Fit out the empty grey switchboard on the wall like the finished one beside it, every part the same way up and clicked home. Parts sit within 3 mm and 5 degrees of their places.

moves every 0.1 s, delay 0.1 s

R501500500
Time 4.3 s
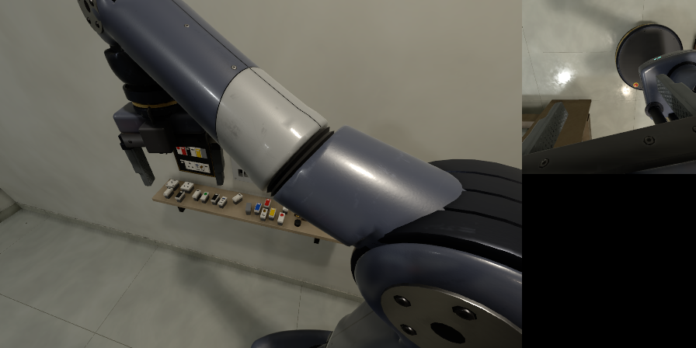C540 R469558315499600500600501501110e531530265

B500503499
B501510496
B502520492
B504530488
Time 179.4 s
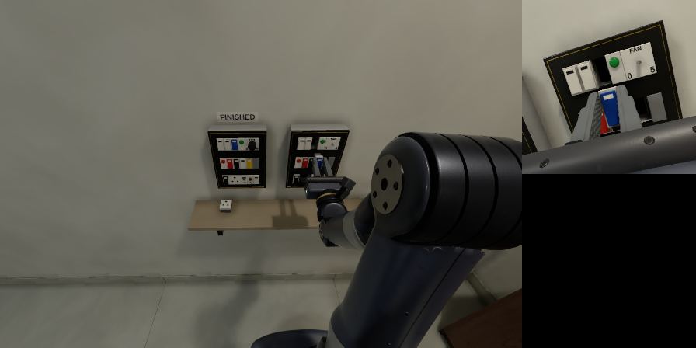C540 R548591381501474597600500499021e542532283

R497482510506500500500
R499489507
R500496502501500500500
hold
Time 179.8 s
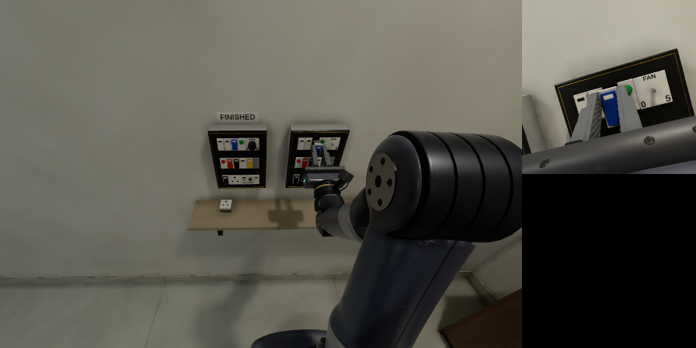C540 R547583384500464593600500500021e542533285

hold
R500499501
R500498503
R501499506
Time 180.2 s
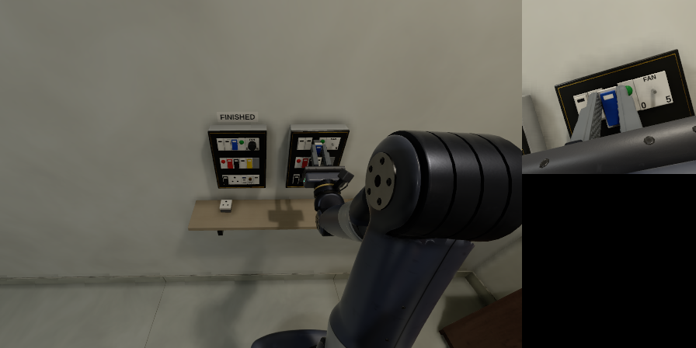C540 R546583385500463593600500500021e542533285

R501500509
R500500511
R500500511
R500500510
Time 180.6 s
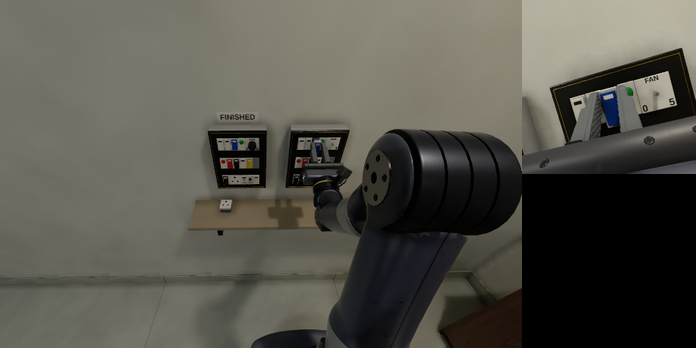C540 R546583388500463593600500500021e542534287

R500499509
R501499507
hold
hold
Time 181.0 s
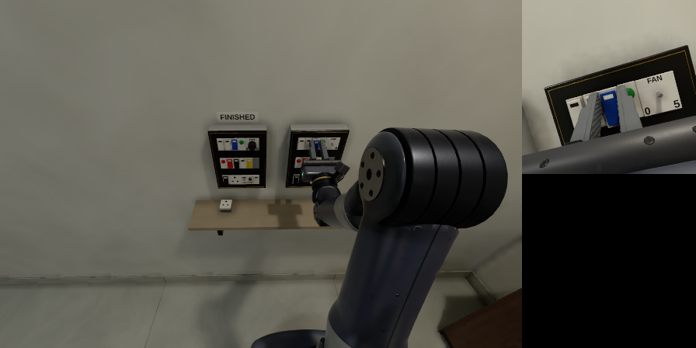C540 R546583391500464593600500501021e542534290

R501499503
R501499502500501500510
R501499502500501500507
hold
hold
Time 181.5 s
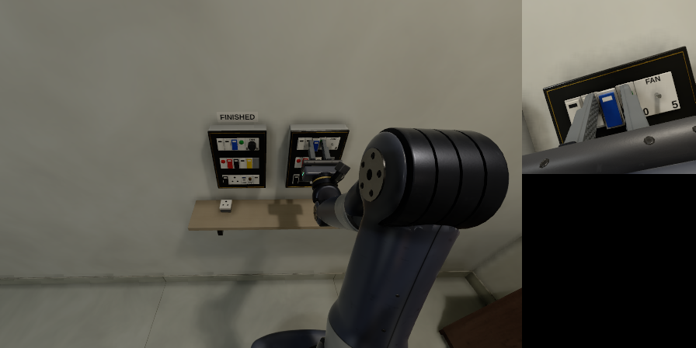C540 R547582391500464593600500500029e542534290

R500500501499500500500
R500503493492499500500
R500505485486499500500
R501503485489500500500
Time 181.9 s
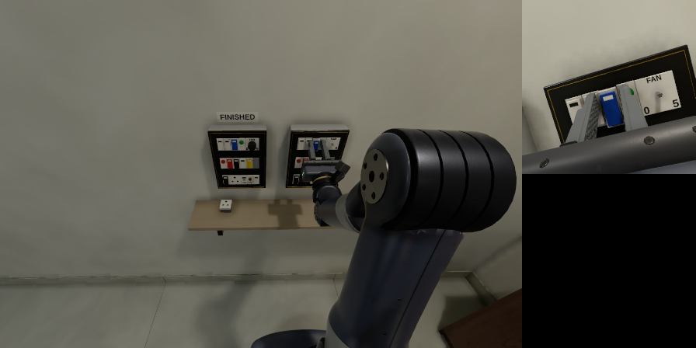C540 R546583390499468595600500501028e542533286

hold
R500501500
R500500500500500500472
hold
